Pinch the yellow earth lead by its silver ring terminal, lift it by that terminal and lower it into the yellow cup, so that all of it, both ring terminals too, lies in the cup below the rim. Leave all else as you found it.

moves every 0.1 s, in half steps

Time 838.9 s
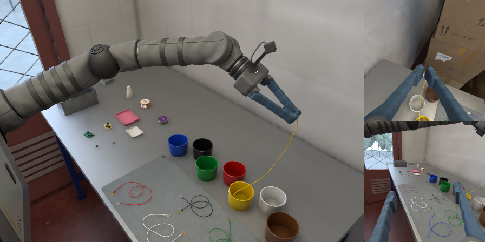C536 R491645330485507599595473517124e434689250 L572609398569552449440500420004e446586443

L471506479
L446514469502500501500
L423520461
L407528463e438446560
L397532468500502503500
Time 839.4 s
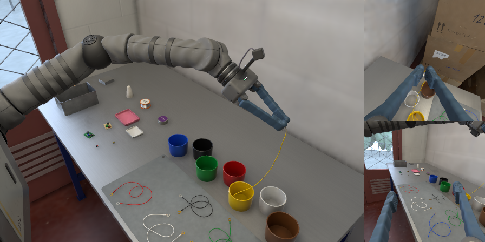C536 R491645330485507599595473517124e434689250 L563611392569552450441501420004e439580452

L393536480
L391540491501502506500
L394544509
L400546524502502504500e431460544
L415550547502502504500e433474544
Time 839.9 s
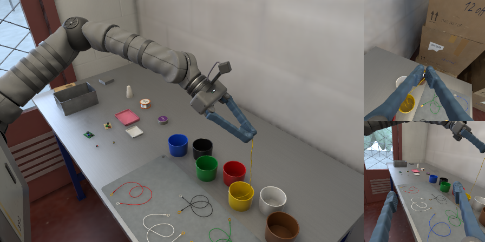C536 R491645330485507599595473517124e434689250 L543619391568553450440500420004e425570462

L431552565503500505500
L456556580
L479558586503500505500
L501552575
L513544560
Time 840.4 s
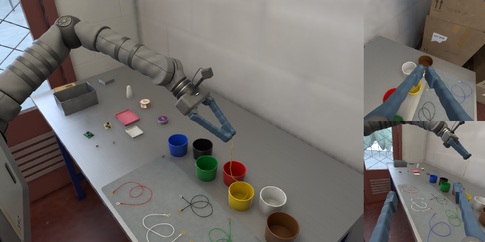C536 R491645330485507599595473517124e434689250 L534629405567556451440500420004e417573471

L514530537
hold
L504506508
hold
hold
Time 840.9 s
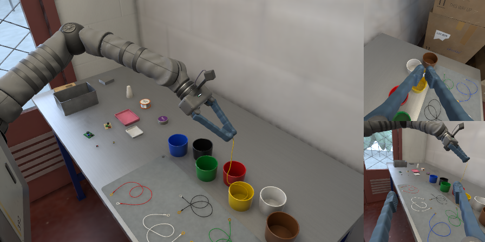C536 R491645330485507599595473517124e434689250 L536633410566556451440500420004e417578473

hold
L509504489500500503500
L519510474502500504500
L537518455505500507500
L552526442506500508500
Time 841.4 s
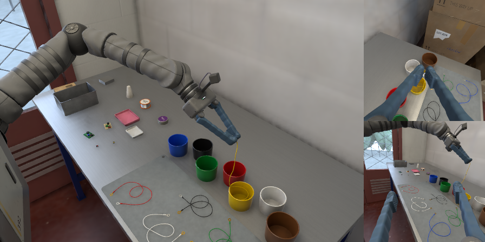C536 R491645330485507599595473517124e434689250 L539634406565558451440500420004e420578470

L570530439506500508500
L583534446506500508500
L589536467506500508500
L584540491508500509500
L567546526508498509500
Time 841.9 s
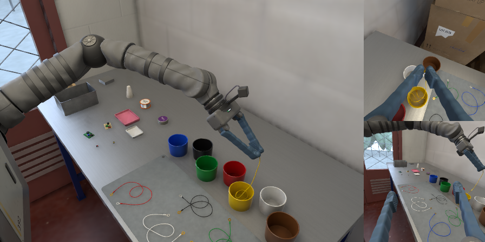C536 R491645330484507599595473517124e434689250 L555641399561565454440500420004e436583457

L545550555506498508500
L513552573506498508500
L488552575506500508500
L471546564506500508500e482510529
L468536549e479500526
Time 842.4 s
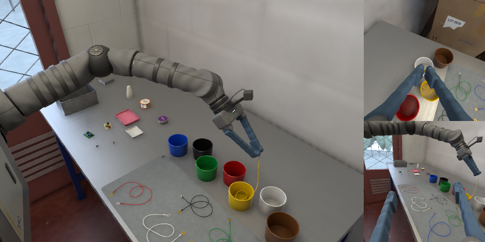C536 R491645330485507599595473517124e434689250 L556651411557570457440500420004e439591457

L476522529e483494517
L486512514e491496511
L493506505502500501500e497498503
hold
hold
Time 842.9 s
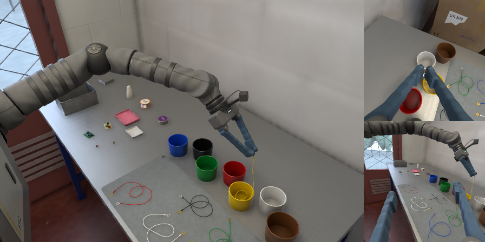C536 R491645330485507599595473517124e434689250 L553653414557571458440500420004e437590459

hold
hold
hold
hold
hold
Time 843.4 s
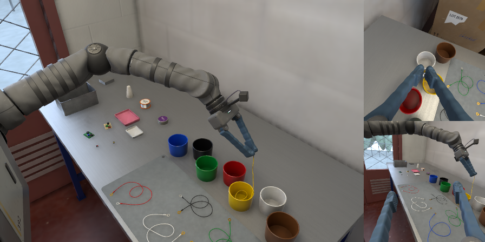C536 R491645330485507599595473517124e434689250 L553653413556571458440500420004e437590459

hold
hold
hold
hold
hold
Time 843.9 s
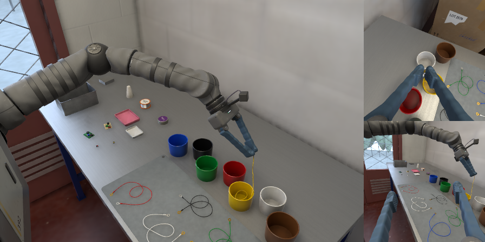C536 R491645330485507599595473517124e434689250 L553653413556571458440500420004e437590459

hold
L497500500
L485506503
L468512505
L440522500500500503500
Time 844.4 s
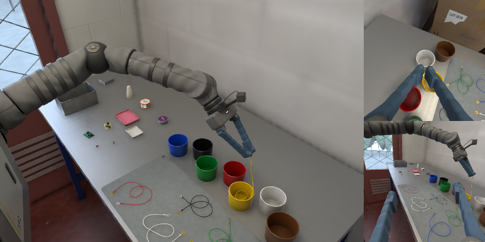C536 R491645330485507599595473517124e434689250 L552653414557571458440500420004e435590461

L419530491503500505500
L406540467505500509500
L407550443508500512500
L443556430510500516500
L487560433513500519500
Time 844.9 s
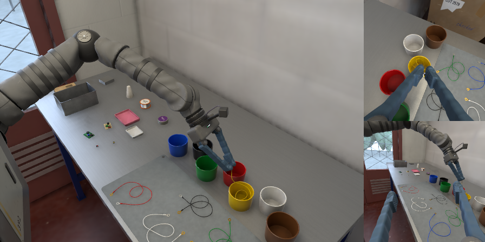C536 R490645330484507599595473517124e434689250 L536662406552576461440500420004e430581463

L528560450513500519500
L551560469513500519500
L554560490510500516500
L550558505508500512500
L541558510
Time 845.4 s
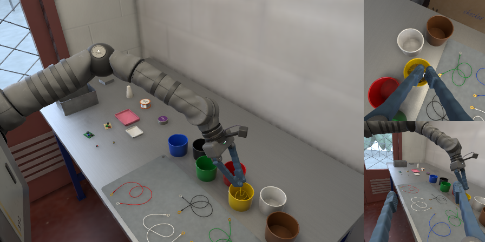C536 R491645330484507599595473517124e434689250 L544674402543584467440499420004e442587450

L529558508
L523558498502500501500e524542473
L519556487e523538472
L515550484
L510546488
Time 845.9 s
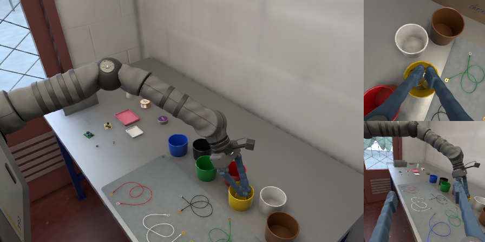C536 R491645330485507599595473517124e434689250 L549684401542585468440499420004e447596445

L505536494
L503528497
L501516498501500498500
hold
hold
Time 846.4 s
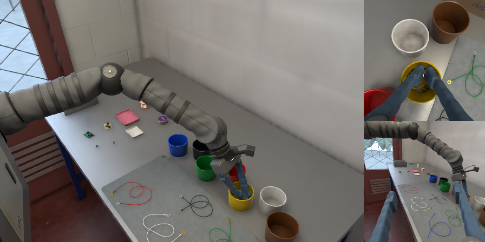C536 R491645330485507599595473517124e434689250 L549689400542585468440500420004e448600444

hold
hold
hold
L502500501500500500507
L502498504
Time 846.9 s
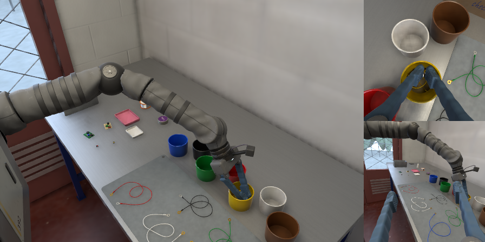C536 R491645330485507599595473517124e434689250 L549689400543585468440500420004e448600444

L501488506
L494474508
L488452511497500497500
L480430515494500492517
L471410523489500486500
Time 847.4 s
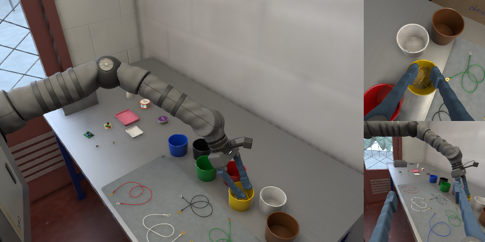C536 R491645330485507599595473517124e434689250 L548683402544584467440500420028e446596447

L458398530485500480527
L448394538483500476500
L444396540480500474524
L447412537481500476500
L454432532484502479500
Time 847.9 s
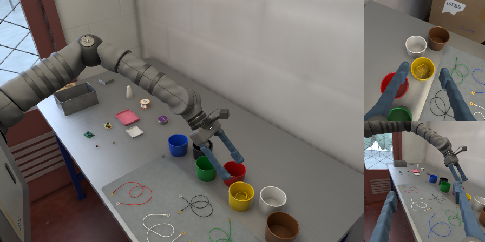C536 R491645330485507599595473517124e434689250 L538662409557571459441501419070e431585464

L468458520
L483478512494502492500
hold
hold
hold
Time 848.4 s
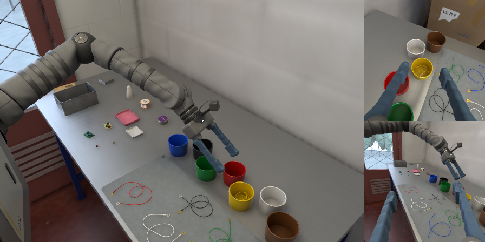C536 R491645330485507599595473517124e434689250 L535658411560567456440501420070e424585470

hold
hold
hold
hold
hold
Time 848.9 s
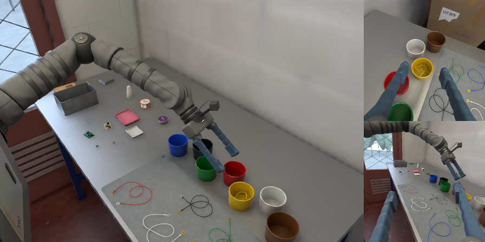C536 R491645330485507599595473517124e434689250 L535658411560567455440500420070e424585471

hold
hold
hold
hold
hold
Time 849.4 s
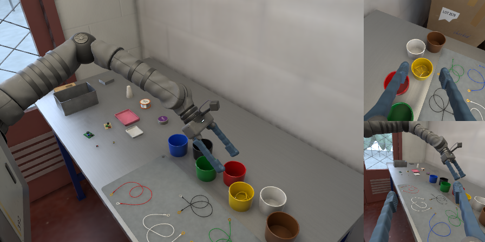C536 R491645330485507599595473517124e434689250 L535658411560567455440500420070e424585471

done
